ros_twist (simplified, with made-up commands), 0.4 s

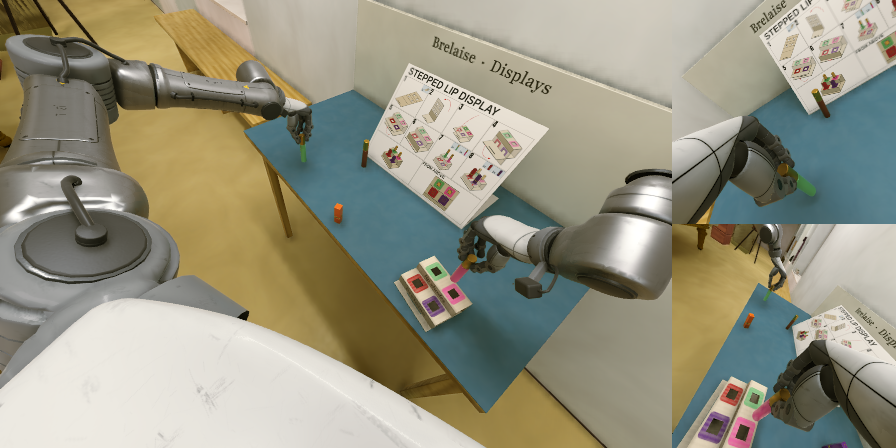R 462 -88 190, 2 2 -100, 71 70 3, 10, tips 16 35 134, 25 62 136, 6 61 135, -11 56 131. L 694 476 140, 0 0 -100, -97 26 0, 10, tips 16 -36 134, 25 -63 136, 7 -62 135, -12 -57 131. Base. Camera 120 36 647, 51 28 -81, 48 -88 0

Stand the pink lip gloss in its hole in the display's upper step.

right_twist: {linear: {x: -0.034, y: -0.033, z: -0.054}, angular: {x: 0.03, y: -0.01, z: 0.00}}
right_gripper: {position: 0.000}
right_thumb: {thumb_x: 0.000, thumb_y: 0.002, thumb_z: 0.000}
right_index: {index_x: 0.000, index_y: 0.000, index_z: 0.000}
right_middle: {middle_x: 0.000, middle_y: 0.000, middle_z: 0.000}
right_ring: {ring_x: 0.000, ring_y: 0.000, ring_z: 0.000}
left_twist: {linear: {x: 0.000, y: -0.001, z: 0.000}, angular: {x: 0.00, y: 0.00, z: 0.00}}
left_gripper: {position: 0.000}
left_thumb: {thumb_x: 0.000, thumb_y: 0.000, thumb_z: 0.000}
left_index: {index_x: -0.001, index_y: 0.004, index_z: -0.001}
left_middle: {middle_x: 0.000, middle_y: 0.000, middle_z: 0.000}
left_ring: {ring_x: 0.000, ring_y: 0.000, ring_z: 0.000}
cmd_vel: {linear: {x: 0.000, y: 0.000}, angular: {z: 0.000}}
